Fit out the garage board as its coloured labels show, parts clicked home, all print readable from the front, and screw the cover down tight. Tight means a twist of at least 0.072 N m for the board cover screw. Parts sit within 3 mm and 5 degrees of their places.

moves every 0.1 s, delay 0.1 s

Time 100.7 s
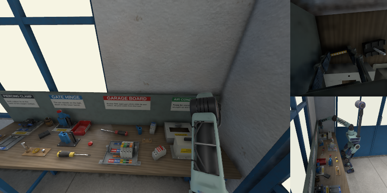C527 R605654402500600500515500401058e557556334

hold
R500483500
R500465500
R499447499500499500500
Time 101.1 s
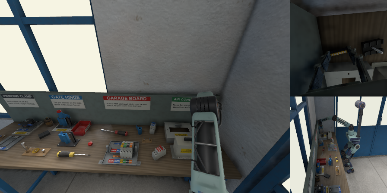C528 R605646403500600501515501401058e557553332

R497441496500497500500
R485441492500492500500
R470448488499487501500
R454463490499485500500
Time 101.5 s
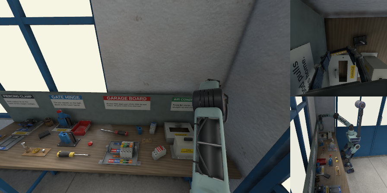C527 R599622400500600501526501404058e552540325

R443478492499485500500
R437491493499485500500
R436497492499485500500
R436500490499485501500
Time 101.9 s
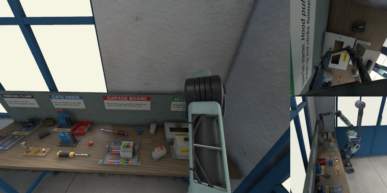C527 R572616396501600501548500412058e538528316

R436501488499485501500e473484481
R437501488500485501500
R436500488500485500500
R436499488499485500500
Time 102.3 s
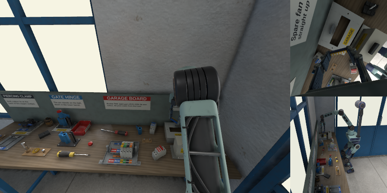C527 R544616391500600501566500425058e527522307

R436500488499485500500
R436500488500485501500
R437500488500485501500
R436500488500485501500
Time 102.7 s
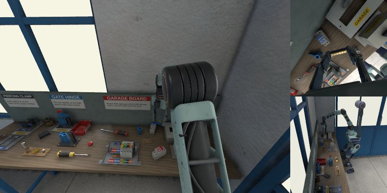C527 R516616386500600501582500442058e520519301

R436500488499485500500
R436500488499485500500
R436500489500485501500
R435500489500484501500
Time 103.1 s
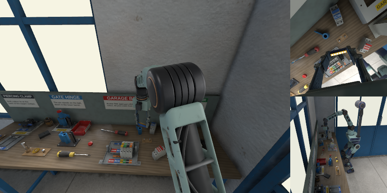C527 R488616380500600500593500463058e512520299

R436501488500485500500
R439508488500485500500
R442518489500485501500
R457530493500486501500
